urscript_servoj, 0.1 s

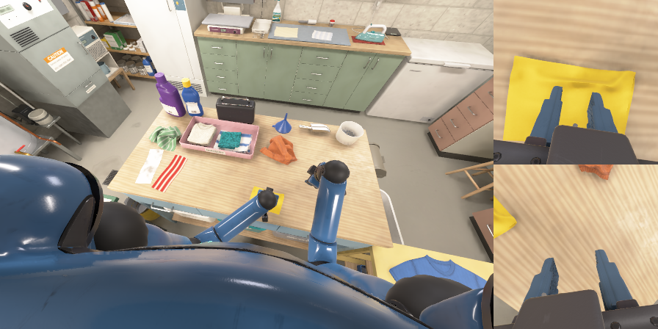R joints -3 1 126 -1 -104 -61, 490 -199 198, 40 1 -92, 82 -45 35, 47. L joints -43 -3 101 -15 -76 36, 424 -26 43, 43 -5 -90, -13 -99 0, 33. Torso joints 839. Base. Camera 97 14 851, 52 11 -85, 21 -98 0
servoj([-0.0474, 0.0227, 2.1945, -0.0105, -1.8068, -1.0666]) # right
rq_move(128) # right
servoj([-0.7495, -0.0542, 1.7570, -0.2662, -1.3347, 0.6367]) # left
rq_move(166) # left
set_torso([0.839])
set_base([0.000, 0.000, 0.0000])

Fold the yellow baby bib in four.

servoj([-0.0496, 0.0179, 2.2063, -0.0223, -1.8044, -1.0526]) # right
rq_move(120) # right
servoj([-0.7505, -0.0558, 1.6975, -0.2758, -1.2765, 0.6667]) # left
set_base([0.000, 0.000, 0.0003])
